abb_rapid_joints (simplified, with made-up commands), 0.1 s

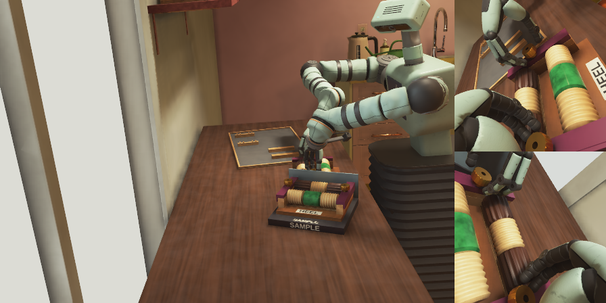R joints 102 23 -83 106 79 -86 108, 430 120 70, -1 -1 -100, 88 48 -1, 36, tips 12 15 104, 20 64 105, 6 64 105. L joints 87 95 -89 113 140 -51 -39, 445 287 69, -1 2 -100, -33 95 2, 37, tips 13 -14 105, 21 -64 106, 5 -63 106. Torso joints 213. Base. Camera 610 1730 625, 7 -95 -31, -100 -5 -8
T_ROB_R: MoveAbsJ [101.6,23.5,-82.7,105.7,79.4,-86.4,108.2], v10, fine, tool0;
T_ROB_R: g_MoveTo 36.4;
T_ROB_R: Set_thumb [12.5,14.6,104.4];
T_ROB_R: Set_index [20.3,63.7,105.3];
T_ROB_R: Set_middle [5.6,63.6,105.2];
T_ROB_L: MoveAbsJ [86.5,94.5,-89.4,112.9,140.1,-51.1,-39.0], v10, fine, tool0;
T_ROB_L: g_MoveTo 37.0;
T_ROB_L: Set_thumb [12.6,-14.3,104.8];
T_ROB_L: Set_index [20.5,-64.4,105.9];
T_ROB_L: Set_middle [4.8,-63.3,105.6];
Set_torso [212.8];
Set_base [0.0,0.0,0.0];

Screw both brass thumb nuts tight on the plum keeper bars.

T_ROB_R: MoveAbsJ [96.0,28.0,-78.6,105.0,78.3,-70.2,73.0], v300, fine, tool0;
T_ROB_R: g_MoveTo 36.6;
T_ROB_R: Set_thumb [12.3,14.8,104.4];
T_ROB_R: Set_index [20.3,63.8,105.3];
T_ROB_R: Set_middle [5.6,63.5,105.1];
T_ROB_L: MoveAbsJ [89.4,98.8,-93.7,122.0,113.4,-37.3,-3.9], v400, fine, tool0;
T_ROB_L: g_MoveTo 37.2;
T_ROB_L: Set_thumb [12.5,-14.4,104.8];
T_ROB_L: Set_index [20.5,-64.5,105.9];
T_ROB_L: Set_middle [4.8,-63.4,105.5];
